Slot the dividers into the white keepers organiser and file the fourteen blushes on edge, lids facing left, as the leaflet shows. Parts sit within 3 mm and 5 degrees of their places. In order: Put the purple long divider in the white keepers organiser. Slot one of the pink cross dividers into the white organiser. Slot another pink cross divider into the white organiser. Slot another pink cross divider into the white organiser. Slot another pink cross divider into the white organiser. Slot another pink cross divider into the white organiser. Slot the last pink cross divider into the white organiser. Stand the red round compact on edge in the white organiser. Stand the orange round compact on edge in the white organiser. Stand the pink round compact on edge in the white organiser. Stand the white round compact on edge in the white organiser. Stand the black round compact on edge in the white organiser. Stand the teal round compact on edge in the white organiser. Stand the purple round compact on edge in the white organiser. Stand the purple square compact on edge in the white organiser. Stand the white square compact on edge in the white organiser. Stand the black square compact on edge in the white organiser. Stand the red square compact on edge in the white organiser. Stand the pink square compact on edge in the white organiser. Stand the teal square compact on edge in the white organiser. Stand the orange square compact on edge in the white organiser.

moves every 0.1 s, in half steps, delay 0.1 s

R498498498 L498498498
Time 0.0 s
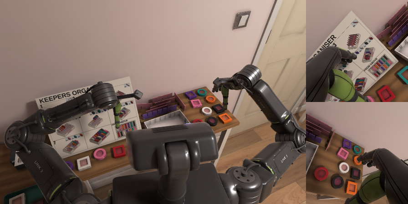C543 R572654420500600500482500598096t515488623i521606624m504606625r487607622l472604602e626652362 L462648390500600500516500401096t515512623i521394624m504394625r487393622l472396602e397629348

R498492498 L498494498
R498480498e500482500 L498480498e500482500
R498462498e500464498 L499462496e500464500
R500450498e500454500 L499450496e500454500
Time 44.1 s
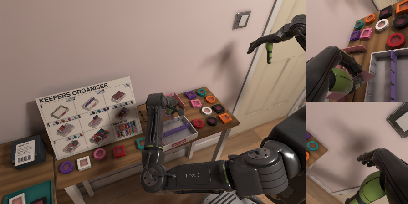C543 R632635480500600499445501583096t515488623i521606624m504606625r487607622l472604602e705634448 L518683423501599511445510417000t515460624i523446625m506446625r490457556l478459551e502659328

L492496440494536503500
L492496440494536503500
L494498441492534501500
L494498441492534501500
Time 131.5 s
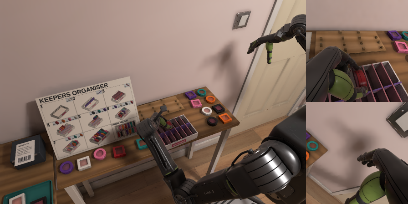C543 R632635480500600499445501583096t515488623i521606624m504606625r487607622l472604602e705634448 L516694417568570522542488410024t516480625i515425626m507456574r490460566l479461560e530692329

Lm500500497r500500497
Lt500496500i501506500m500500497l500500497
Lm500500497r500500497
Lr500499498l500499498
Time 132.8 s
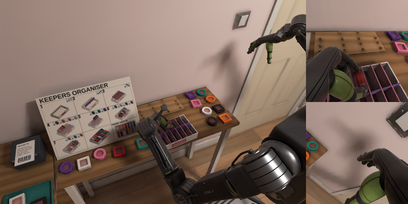C543 R632635480500600499445501583096t515488623i521606624m504606625r487607622l472604602e705634448 L516693418568570522542487410021t516479624i515431625m507456567r490458559l478460554e530692330

Li500503500
Lt499497500i500502500r500500501
Lt499498500m500500501l501500501
Lt499499500i500501500m500500502r500500502l501500502
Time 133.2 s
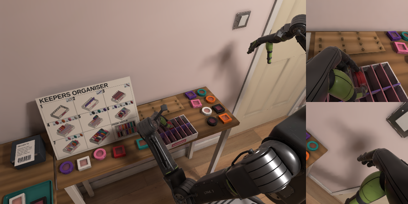C543 R632635480500600499445501583096t515488623i521606624m504606625r487607622l472604602e705634448 L516693418568570522542487410021t516480624i515431625m507456567r490458559l478460553e530692330

Lm500500503r500501502
Lr500501502l500500502
Lt499499500m500500502
Li500501500
Lt500499500i500501500m500500499
Lt500501500i500499500m500500499r500500499l500500499
Lt500503500i500496500
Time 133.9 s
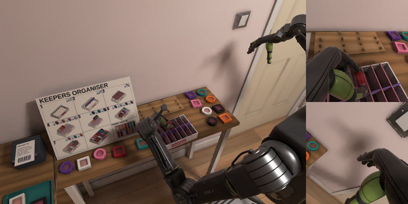C543 R632635480500600499445501583096t515488623i521606624m504606625r487607622l472604602e705634448 L516693418568570522542487410022t516480625i515430626m507456569r490459562l478460556e530692330

Lt500505500i500494500
Lt500511500i500487500m500500502r500500502l500500501
Lt500507500i500491500m500500504
Lt500503500l500500502
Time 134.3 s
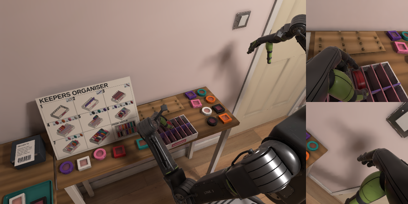C543 R632635480500600499445501583096t515488623i521606624m504606625r487607622l472604602e705634448 L516694418568570522542487410034t516488625i515420626m507456570r490459562l478460556e530692330

Lm499500503r500500502
Lr500500502l501500502
Lm500500501r500500502
hold
Ll500501501
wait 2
L500492498
L500482498
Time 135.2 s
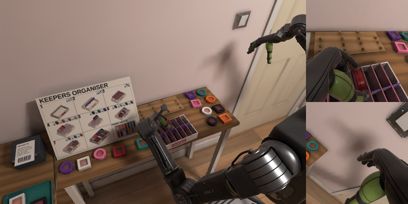C543 R632635480500600499445501583096t515488623i521606624m504606625r487607622l472604602e705634448 L516693418568570522542487410037t516489625i515418626m506457574r490459566l478461559e530692330

L500466500
L504454503501502504500
L515466510506508513500
L526486518509516521500t499501500i500499500
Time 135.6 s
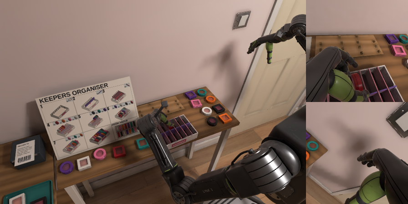C543 R632635480500600499445501583096t515488623i521606624m504606625r487607622l472604602e705634448 L516687419567571522541488410037t516489625i515418626m506457574r490459566l478461559e528690332

L535498523511520526500
L541500528512520528500i500499500
L545502528514520530500t500501500i500499500
L545502528514520528500t500501500i500498500
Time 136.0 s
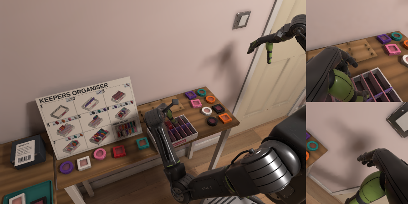C543 R632635480500600499445501583096t515488623i521606624m504606625r487607622l472604602e705634448 L523686424556581519530502405038t515489625i515417626m506457574r490459566l478461559e529690334

L545502526512520528500i500499500
L543502526512520528500t500502500i500499500
L543502528512520528500i500499500
L545502528512520528500t500502500
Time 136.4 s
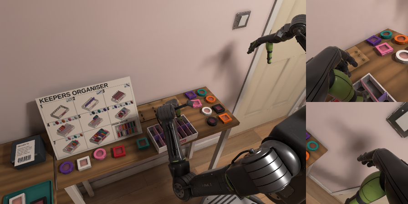C543 R632635480500600499445501583096t515488623i521606624m504606625r487607622l472604602e705634448 L532687430540589520513516402039t515490625i515416626m506457574r490459566l478461559e531691337

L545504526514520528500i500499500
L543504526514520528500t500501500i500498500
L543504526513520526500
L543502526513520526500t500501500e515504520
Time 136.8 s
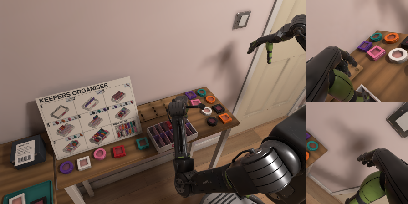C543 R632635480500600499445501583096t515488623i521606624m504606625r487607622l472604602e705634448 L541689437523594524493526404042t515492625i515414626m506456574r490459566l478461559e533691340

L543504526512520528500
L545504526512520528500
L543504524512520528500
L541504524514520528500
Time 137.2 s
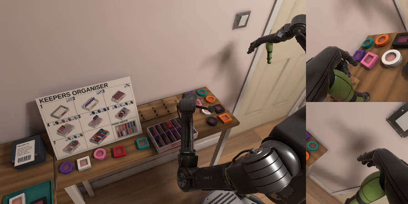C543 R632635480500600499445501583096t515488623i521606624m504606625r487607622l472604602e705634448 L550690444508595530473531409043t515493625i515413626m506456574r490459566l478461559e535691344

L541504526514520528500
L543506526512520528500
L543506524513518526500
L543504524513520526500e498490518
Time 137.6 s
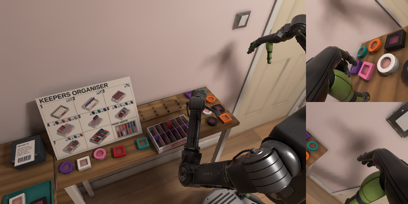C543 R632635480500600499445501583096t515488623i521606624m504606625r487607622l472604602e704634448 L559691450492592539452531418043t515493625i515413626m506456574r490459566l478461559e537691348

L541504524512520528500e487482520
L539506523512520528500e491482521
L541506524513520526500e491482523
L543506526514520528500e488476527
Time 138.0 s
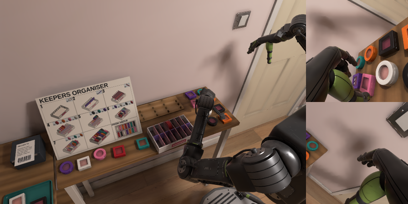C543 R632635480500600499445501583096t515488623i521606624m504606625r487607622l472604602e704634448 L568692457480585549435526429043t515493625i515413626m506456574r490459566l478461559e536688353

L541508526512520528500
L539506523512520528500
L541506524513520526500
L541504524513520526500
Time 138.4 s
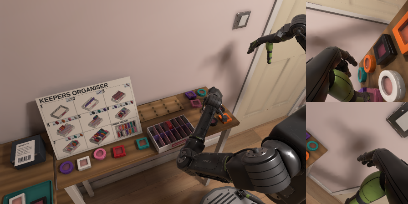C543 R632635480500600499445501583096t515488623i521606624m504606625r487607622l472604602e705634448 L577694463471574560420516442043t515493625i515413626m506456574r490459566l478461559e536684358

L537506523513520526500
L535506523511518524500
L526504516510514517500
L517500508507508511500
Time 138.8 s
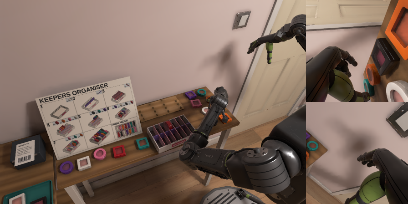C543 R632635480500600499445501583096t515488623i521606624m504606625r487607622l472604602e705634448 L585695470467562571411504455043t515493625i515413626m506456574r490459566l478461559e539681364

L506498501503504506500
L502496498
hold
hold
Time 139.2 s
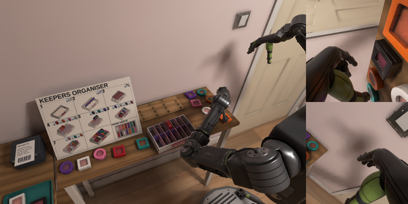C543 R632635480500600499445501583096t515488623i521606624m504606625r487607622l472604602e704634448 L587695471466558574409500459043t515493625i515413626m506456574r490459566l478461559e539681366

L496510503500496498500
L491522507498494498500
L491534505498494500500
L494538503500494500500
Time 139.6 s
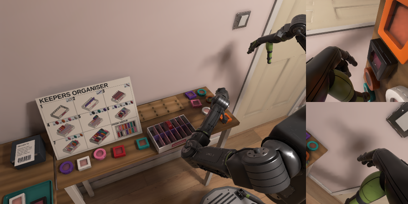C543 R632635480500600499445501583096t515488623i521606624m504606625r487607622l472604602e705634448 L586699472465559572410500456043t515493625i515413626m506456574r490459566l478461559e540682365

L496532499
L498518498
L498508498
hold
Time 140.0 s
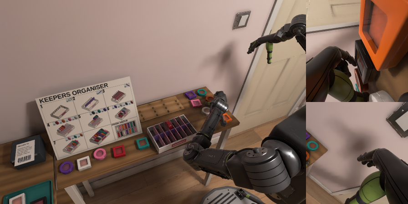C543 R632635480500600499445501583096t515488623i521606624m504606625r487607622l472604602e705634448 L585705473463559572411500454043t515493625i515413626m506456574r490459566l478461559e543684364

hold
Lt500497500i500504500
hold
Lt500497500i500504500
Lt500497500i500504500
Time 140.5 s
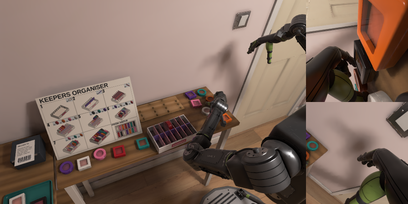C543 R632635480500600499445501583096t515488623i521606624m504606625r487607622l472604602e705634448 L585705473463559572411500454039t515491625i515417626m506456574r490459566l478461559e543684364

Lt500497500i500505500
L500498498t500497500i500505500
Lt500497500i500505500
Lt500497500i500505500
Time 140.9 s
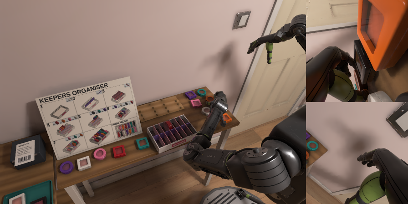C543 R632635480500600499445501583096t515488623i521606624m504606625r487607622l472604602e705634448 L585705473463559572411500454033t515487625i515422626m506456574r490459566l478461559e543684364

Lt500496500i500501500
Li500504499
Lt501492499i501508499m500500498r500500498l501500498
Lt501489499i501513498m500500497r500500497
Lm500500497l501499497
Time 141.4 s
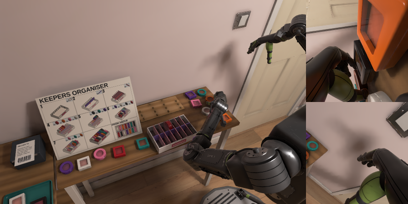C543 R632635480500600499445501583096t515488623i521606624m504606625r487607622l472604602e705634448 L586705473463559572411500454030t515486625i515424625m506456573r490459565l479461558e543684364

Lt500488498i501513498m500500497r500500497
L500490498t501487498m500500497r500500497l501500498
L499480496m500500497l500500498
L493460493m500500497r500500497l500500498
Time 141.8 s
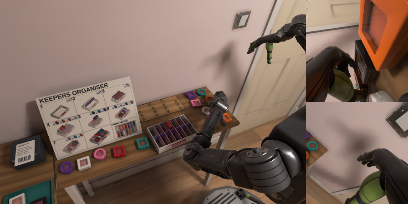C543 R632635480500600499445501583096t515488623i521606624m504606625r487607622l472604602e705634448 L586704473463559572411500454030t515485624i515425625m506456569r490460561l479460555e543684364

L485448488499496496500
L474454480494488487500m500500497r500499497l500499498
L465472473491482477500
L458480468490478472500
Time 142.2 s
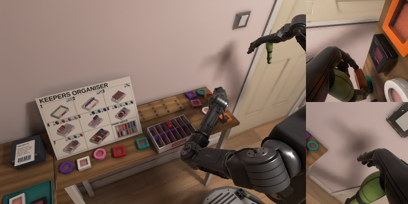C543 R632635480500600499445501583096t515488623i521606624m504606625r487607622l472604602e705634448 L582696470464564568414505449030t515485624i515425625m507456566r490459558l479460553e540682364

L454482466488476472500t500488499m500499498r500499498l500499498
L452482465488478472500
L452482465488478472500
L452480465488476472500t500487498r499499499
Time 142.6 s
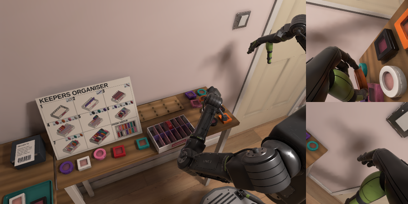C543 R632635480500600499445501583096t515488623i521606624m504606625r487607622l472604602e705634448 L572693462468577556426517435030t515486625i515425625m507455563r490458556l478458551e536684358

L452482465488476472500
L450484465490478472500
L450484465490478472500
L450482465488478472500
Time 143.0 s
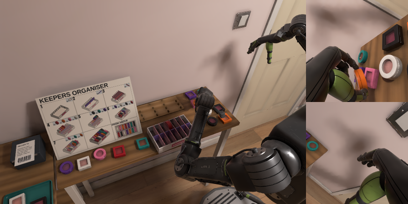C543 R632635480500600499445501583096t515488623i521606624m504606625r487607622l472604602e705634448 L562690454478587544443525421030t515485624i515425625m507455563r490458556l478458551e533686352

L450482465488476472500
L450484463488476472500
L450484463488478472500
L450484465488478472500
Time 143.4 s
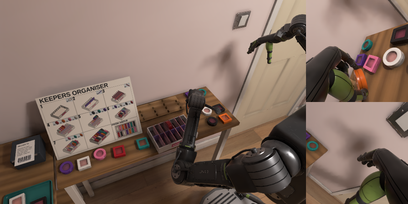C543 R632635480500600499445501583096t515488623i521606624m504606625r487607622l472604602e705634448 L551687446491594533464527411030t515485624i515425625m507455563r490458556l478458551e529686347

L450484465488478472500
L448484465487478474500
L448484463487478474500
L450484463488476472500e492500483
